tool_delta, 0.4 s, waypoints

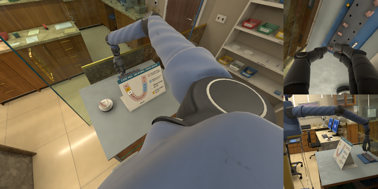R -227 774 895, 3 100 -5, 85 -5 -53, 17, tips 0 -21 177, 15 19 178, -15 19 178. Base. Head -45 52. Camera 1728, 0 79 61, 100 0 0

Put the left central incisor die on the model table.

R501499531500500498501t500500500i500499500m500501500 B500500500
